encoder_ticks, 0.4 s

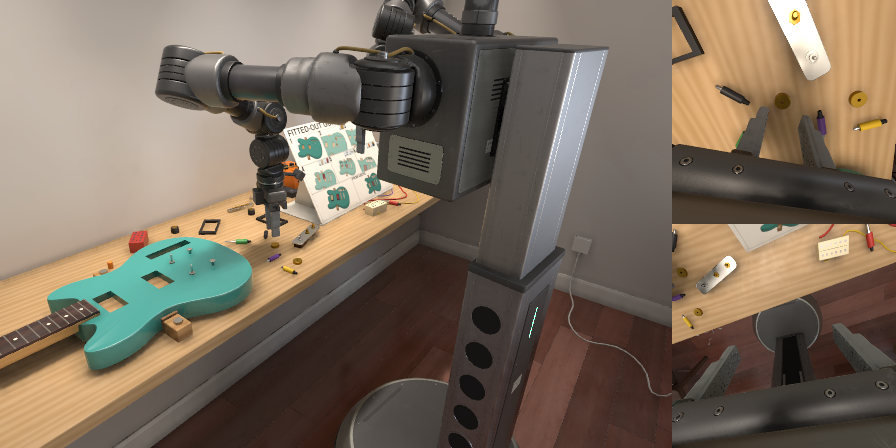R joints 115 4 -93 136 -71 17 -136, 314 -46 264, 0 0 -100, 0 -100 0, 110. L joints 92 27 -119 114 -64 -9 62, 441 202 57, 0 0 -100, -93 37 0, 37. Torso joints 745. Base. Camera -388 840 560, 62 -66 -43, -72 -70 3
3360,2091,993,3594,1244,2237,506,110,3096,2359,698,3347,1325,1946,2758,37,745,0,0,2048

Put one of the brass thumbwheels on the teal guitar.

3360,2091,993,3594,1244,2238,506,110,3090,2353,709,3342,1317,1946,2893,37,745,0,0,2048
